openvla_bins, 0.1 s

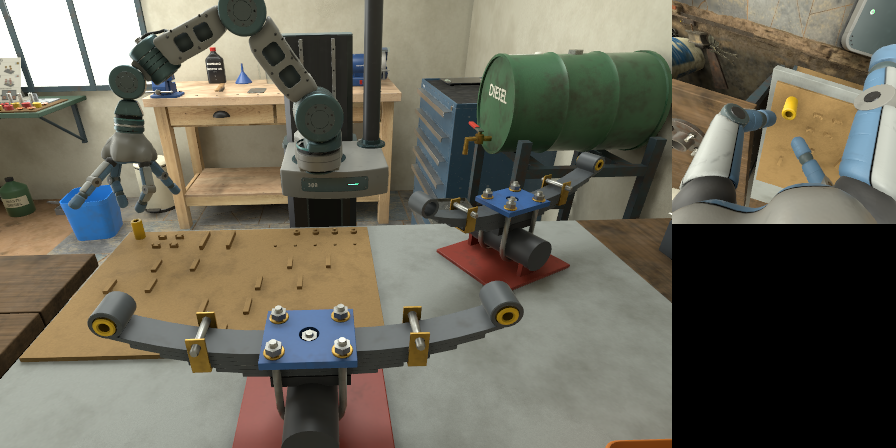R -466 -48 941, -11 96 26, 87 22 -44, 36, tips 0 -27 158, 124 0 138, 0 28 157, -124 0 138. Base. Camera 487, -2 -89 -46

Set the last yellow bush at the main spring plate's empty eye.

128 134 131 128 128 128 57 128 128 128 128 128 128 128 128 128 128 128 128 128 128 128
